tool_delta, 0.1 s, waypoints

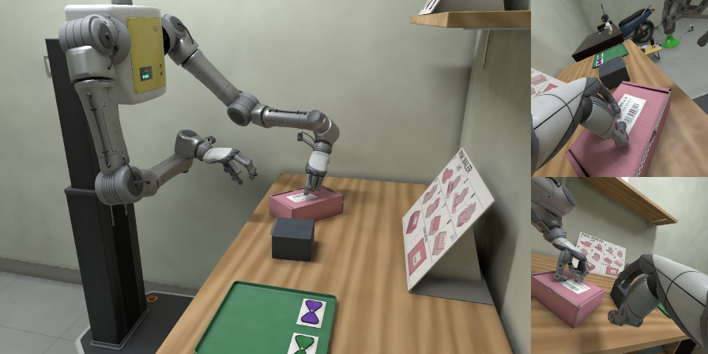R -69 478 1290, 61 79 -10, 60 -54 -60, 53, tips 13 16 134, 26 85 135, 7 86 135, -11 43 71. L 134 552 1331, -24 97 -2, 11 5 99, 8, tips 17 -33 122, 18 -69 123, 7 -47 79, -11 -43 71. Base. Camera 1430, 0 35 94, 100 1 0

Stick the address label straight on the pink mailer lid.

R500500500500500500499t500500500i500500500m500500500r500500500 L499502508500500500502t500502500i500499500m500500500r500500500 B501500500
